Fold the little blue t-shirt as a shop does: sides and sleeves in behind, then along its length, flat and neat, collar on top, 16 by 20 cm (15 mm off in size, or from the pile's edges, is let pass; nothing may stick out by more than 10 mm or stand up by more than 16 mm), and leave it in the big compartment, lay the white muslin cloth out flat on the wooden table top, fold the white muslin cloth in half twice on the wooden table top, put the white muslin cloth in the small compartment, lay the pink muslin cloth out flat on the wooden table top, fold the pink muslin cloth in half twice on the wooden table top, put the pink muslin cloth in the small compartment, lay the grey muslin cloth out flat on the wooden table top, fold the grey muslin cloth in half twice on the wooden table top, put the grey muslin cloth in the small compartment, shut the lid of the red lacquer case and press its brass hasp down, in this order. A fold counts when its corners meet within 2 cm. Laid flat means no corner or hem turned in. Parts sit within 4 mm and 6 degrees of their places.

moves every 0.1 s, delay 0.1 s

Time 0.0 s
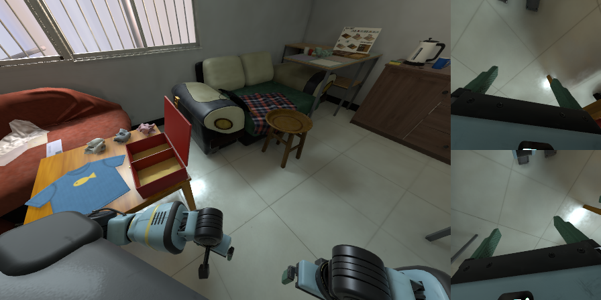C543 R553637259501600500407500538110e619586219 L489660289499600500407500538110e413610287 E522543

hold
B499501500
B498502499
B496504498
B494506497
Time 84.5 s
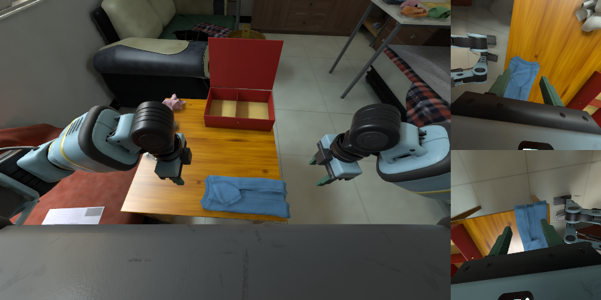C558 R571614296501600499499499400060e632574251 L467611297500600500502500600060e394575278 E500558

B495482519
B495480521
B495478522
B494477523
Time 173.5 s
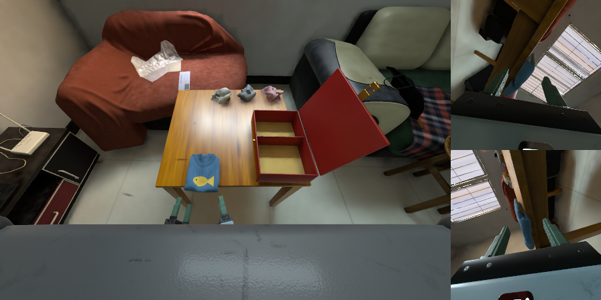C558 R493668287476513596500599486069e573622229 L456669288513508599473404511070e396613211 E500558

R493505505505500500500 L500504503505506514500
R494505505505500499500 L500504504505506513500
R495505504505500500500 L500504505505506512500
R496504503504500500500 L500502504504505510500
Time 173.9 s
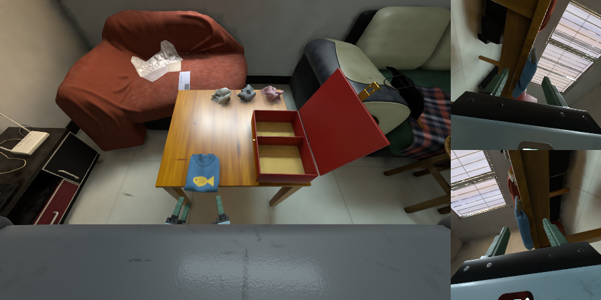C558 R490670289476505597500600494069e566622231 L456671290521504598494400505070e396613214 E500558

R498502502 L500501502502503506500
R499501501501500500500 L500501501501502503500
hold
hold
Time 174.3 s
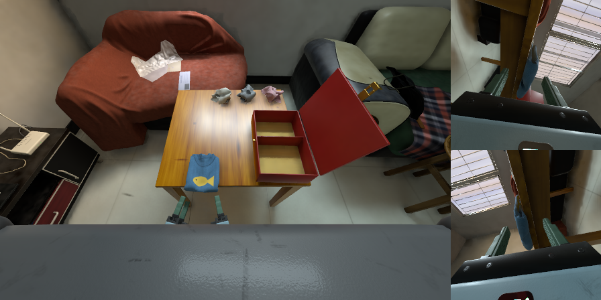C558 R490671289476503597500600497069e564622231 L456671291524503597500400503070e395612215 E500558

hold
R499500503 L501500503
R498500507 L502500506
R497499511 L502500511
R496499514 L503500514
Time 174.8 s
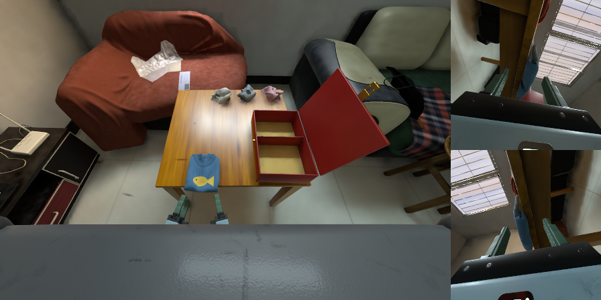C558 R489671292476503597500600497069e563622232 L456671293524503597500400503070e396613217 E500558

R494500516 L503499516
R494500516 L503499517
R495499516 L503500517
R495499515 L503500515
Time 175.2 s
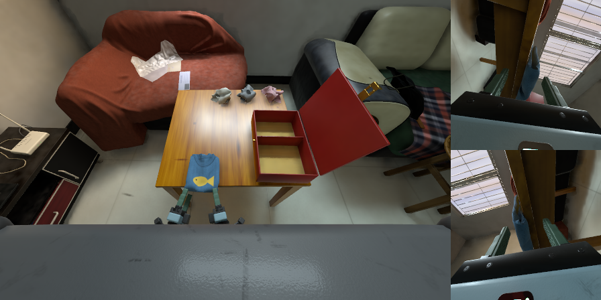C558 R487671299476503597500600497069e560621236 L458671301524503597500400503070e398614220 E500558

R496500511 L502500511
R498500508 L502500508
hold
hold
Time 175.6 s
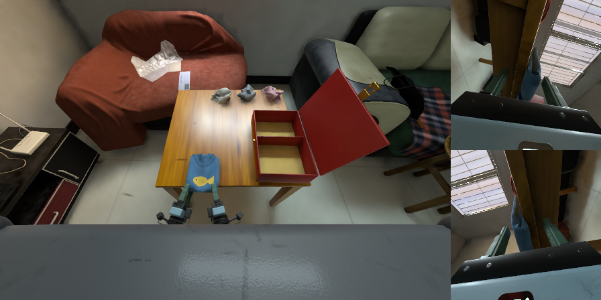C558 R485671303476503597500600497069e558621238 L459671305524503597500400503070e399614222 E500558

R500500500
hold
R500500500500500500478 L500500500500500500477
hold
L500499500
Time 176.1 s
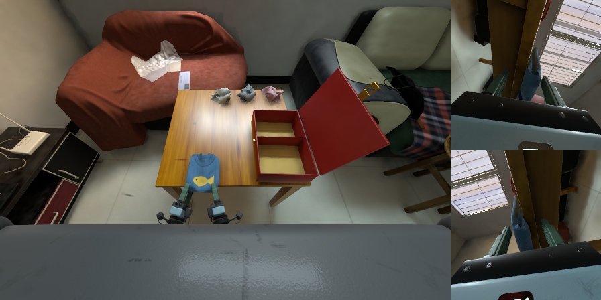C558 R485671303476503597500600497048e558621238 L459671304524503597500400503052e399614222 E500558

hold
hold
R500499500500500500476 L500500500500500500476
hold
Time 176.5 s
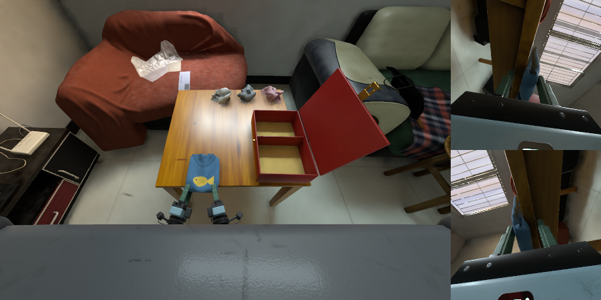C558 R485670303476503597500600497033e558621238 L459670304524503597500400503033e399614222 E500558

hold
hold
R500500500500500500490 L500499500500500500490
R500499500500500500490 L500499500500500500490
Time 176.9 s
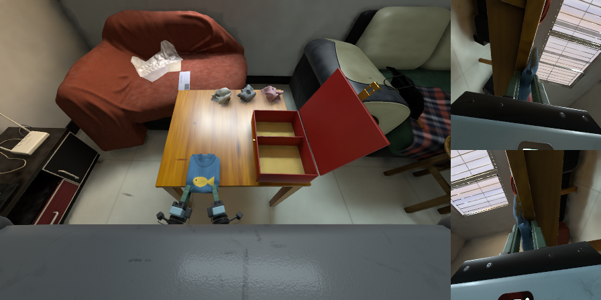C558 R485670303476503597500600497013e558621238 L459670304524503597500400503013e399614222 E500558

R500499500500500500493 L499500500500500500493
R500500500500500500493 L500500500500500500493
R500500500500500500495
hold
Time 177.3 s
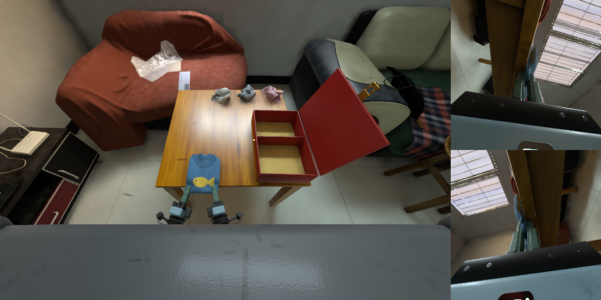C558 R485670303476503597500600497007e558621238 L459670304524503597500400503007e399614222 E500558

R500501500
hold
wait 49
R500497500497500500500 L499497500497500500500
R500494500495500500500 L499493501495500500500
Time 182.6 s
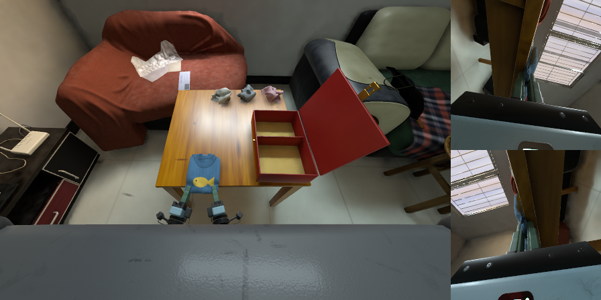C558 R485670303476505597500600495007e559621237 L459670304524505597500400505007e398614222 E500558

R500489501492500500500e518500502 L499488501492500500500
R500485501489500500500e521499502 L500485501489500500500
R500482501488500500500 L500483501488500500500
R500483501487500500500 L500482502488500500500
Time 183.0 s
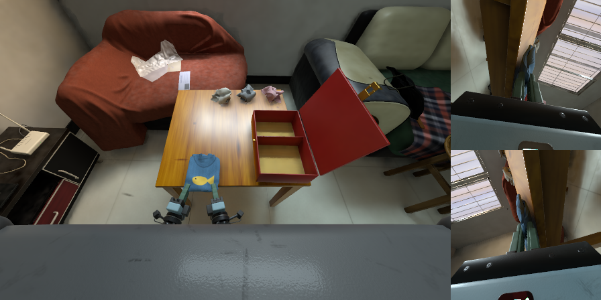C558 R485664303476519595500598480007e568621238 L458663305524519595500402520007e391610218 E500558

R500483502487499500500 L499483502487500500500
R500483503488499501500 L499483503487500500500e484489506
R500483504488500501500 L500484504488500500500e485488512
R499483504487500500500 L500484505487500500500
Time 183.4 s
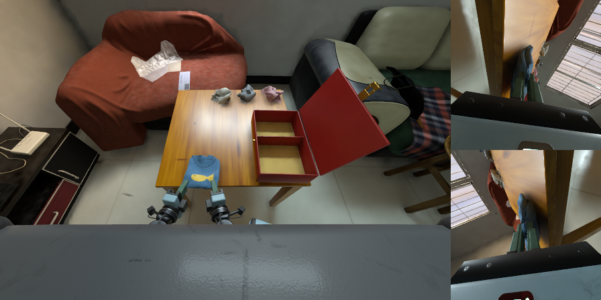C558 R486656305476537590500592461007e573620238 L458656306524537590500408538007e384605220 E500558

R500484504487500500500 L500485505487500500500
R500485505487500500500 L499486505487500500500
R500485505487500500500 L500486505486500500500
R499485506487500500500 L500486506486500500500
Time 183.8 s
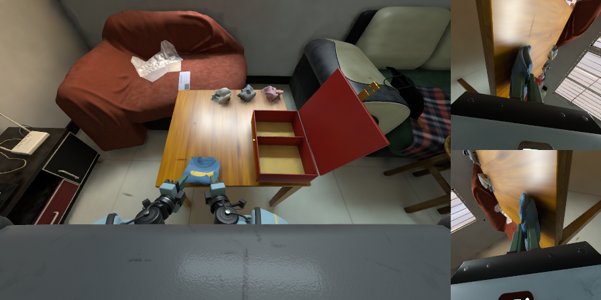C558 R486649307476554580500583444007e574619242 L458649309524554581500417556007e380600229 E500558

R499486506487500500500 L500487506487501500500
R499486507487500500500 L500488507487500500500
R500487507486499500500 L500488507486500500500
R500487507486499500500 L500488508486500500500
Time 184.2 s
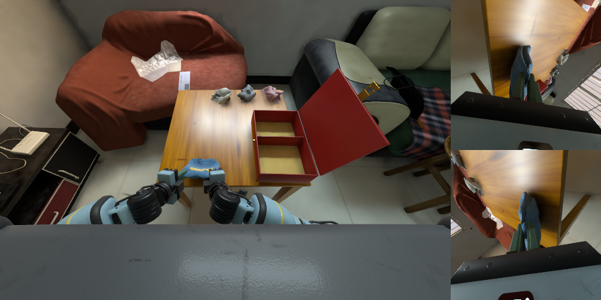C558 R486643310476569568500570429007e572617249 L458643312524569568500430571007e377595239 E500558

R499488508487500500500 L499489508487500500500
R499488508487500500500 L500489508487500500500
R500487509487500500500 L500488509486500500500
R500486508487500500500 L500487509486500500500
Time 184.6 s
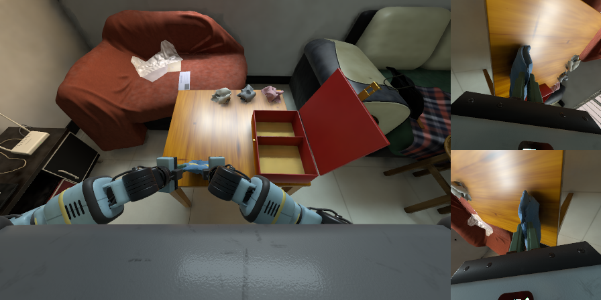C558 R486638314476581553500555416007e567614256 L458638315524581553500445584007e378590248 E500558

R500486508487500500500 L500486509487500500500
R500485508487500500500 L500486508487500500500
R500485509487500500500 L500486508486500500500
R499484509486500500500 L500485509486500500500
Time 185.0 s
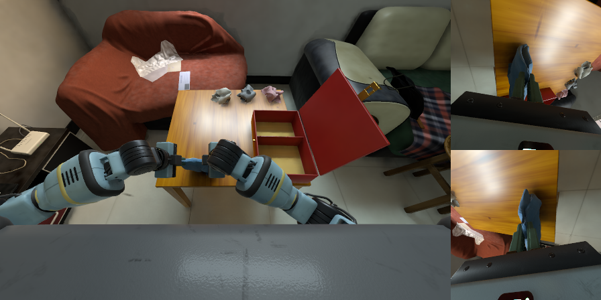C558 R486632318476590536500537407007e562609264 L458632319524590536500463593007e380586258 E500558

R500484509486500500500 L500485509487500500500
R500483508487500500500 L500485508487500500500
R500483505488500500500 L500484506488500500500
R500482504489500500500 L500483505489500500500
